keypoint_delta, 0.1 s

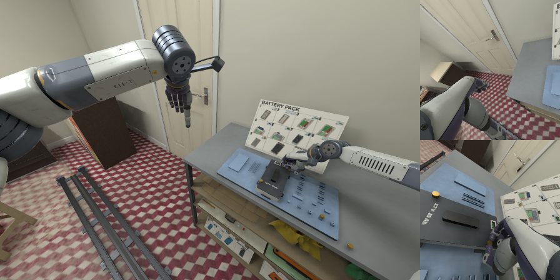R 385 519 470, 0 100 -1, -53 1 85, 3, tips 18 34 106, 18 58 108, 6 45 63, -10 42 56, -22 41 51. L -83 217 446, 0 100 0, 23 0 -97, 96, tips 15 12 123, 21 -106 124, 4 -106 125, -13 -107 122, -28 -104 102. Base. Camera 558, 0 58 81, 100 0 0

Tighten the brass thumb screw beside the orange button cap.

R500501499492500502507500498t501505498i501494497m500500500r500500500l500500500 L500500501
